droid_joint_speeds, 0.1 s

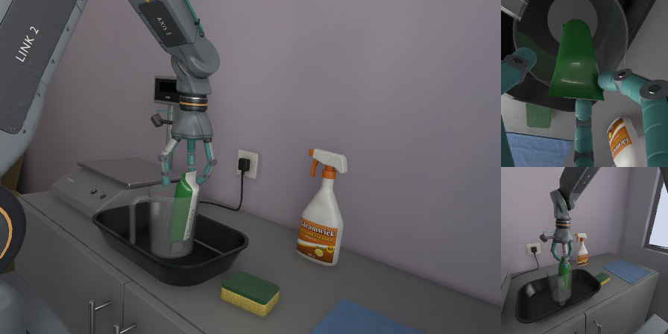R joints -15 18 105 -15 62 6, 502 127 1046, 6 4 -100, 99 -15 5, 54, tips 0 -58 148, 16 15 146, -22 11 147. Torso joints 510. Camera 11 -427 1230, 77 60 -20, 63 -77 10

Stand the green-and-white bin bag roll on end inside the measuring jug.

[0.01, -0.21, -0.35, -0.24, 0.69, -0.23, 0.63, 0.000, 0.018, -0.005, 0.021, -0.008, 0.011, 0.000, 0.000, 0.000, 0.000]
